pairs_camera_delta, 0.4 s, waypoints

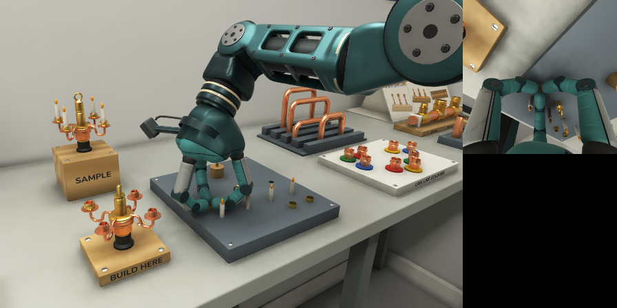R -35 83 545, -4 93 36, 66 -25 71, 9, tips 0 -13 136, 11 7 136, -11 6 136. Camera 286, 4 -93 -36

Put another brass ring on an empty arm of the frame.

position x=-3 y=-26 z=-16 rotation rx=+0.1 ry=-1.4 rz=-0.6 grip=-9 thumb thumb_x=+0 thumb_y=+2 thumb_z=-1 index index_x=-4 index_y=-3 index_z=-3 middle middle_x=+4 middle_y=-3 middle_z=-3
